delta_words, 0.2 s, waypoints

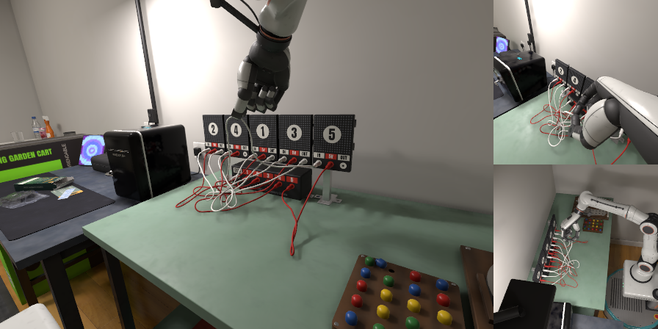R -26 56 589, -42 90 9, 19 0 98, 0, tips 25 58 155, 26 76 157, 9 64 89, -14 61 79, -31 60 72. Base. Camera 1097, -2 28 96, 100 6 0

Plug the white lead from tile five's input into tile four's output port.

R right 8 up 18 near 9 ccw 2t501512494i502489494m500500500r500500500l501499500 B500500500
